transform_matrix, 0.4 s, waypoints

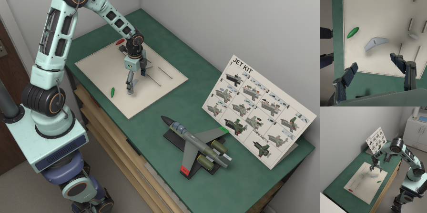R 461 83 85, 0 0 -100, 91 42 -1, 113. Base. Camera -74 -754 1203, 38 47 -80, 78 -62 0
matrix: -0.421 0.907 -0.005 0.461 0.907 0.421 -0.004 0.083 -0.002 -0.006 -1.000 0.085; gripper: 0.113
base: 0.000 0.000 0.000

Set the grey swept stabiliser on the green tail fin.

matrix: -0.528 0.849 0.001 0.463 0.849 0.528 0.000 0.128 -0.001 0.001 -1.000 0.051
